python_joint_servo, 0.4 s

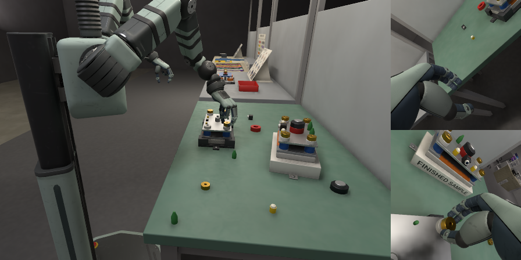R joints 132 -14 37 101 63 -25 72, 476 -119 944, -1 0 -100, 36 -93 0, 22, tips 13 22 104, 20 56 106, 5 56 106, -8 36 47. L joints 163 16 -54 127 -43 -14 -58, 374 389 1016, 0 -1 -100, -94 34 -1, 37, tips 12 -15 105, 20 -64 105, 5 -64 105, -8 -34 55. Torso joints 723. Base. Camera 53 -863 1248, 34 86 -37, 93 -37 1
right.servo_j([2.304, -0.236, 0.638, 1.761, 1.105, -0.443, 1.252])
right.gripper.move(0.022)
right.move_thumb(0.013, 0.022, 0.104)
right.move_index(0.020, 0.056, 0.106)
right.move_middle(0.005, 0.056, 0.106)
right.move_ring(-0.008, 0.036, 0.047)
left.servo_j([2.842, 0.271, -0.951, 2.224, -0.748, -0.245, -1.021])
left.gripper.move(0.037)
left.move_thumb(0.012, -0.015, 0.105)
left.move_index(0.020, -0.064, 0.105)
left.move_middle(0.005, -0.064, 0.105)
left.move_ring(-0.008, -0.034, 0.055)
torso.move(0.723)
base.move(0.000, 0.000, 0.000)

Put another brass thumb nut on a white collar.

right.servo_j([2.392, -0.151, 0.626, 1.995, 0.938, -0.115, 1.017])
right.gripper.move(0.029)
right.move_thumb(0.013, 0.017, 0.104)
right.move_index(0.020, 0.061, 0.105)
right.move_middle(0.005, 0.061, 0.106)
left.servo_j([2.842, 0.270, -0.951, 2.226, -0.748, -0.245, -1.021])
left.move_thumb(0.012, -0.014, 0.105)
left.move_ring(-0.008, -0.034, 0.054)
